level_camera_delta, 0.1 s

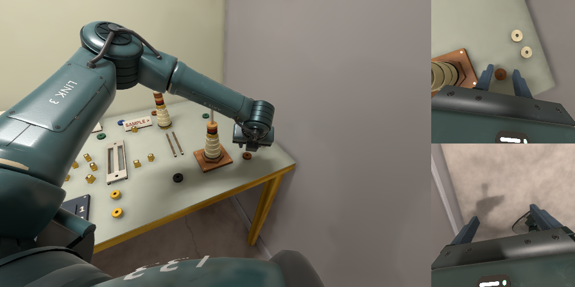R 324 956 -276, -3 98 -19, -83 -13 -54, 110. L 113 400 436, 7 86 50, 99 0 -15, 42. Base. Head 21 42. Camera 1276, 0 67 74, 100 0 0

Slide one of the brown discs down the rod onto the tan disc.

R500500500 L499505500500500500500 B500500500 E500499
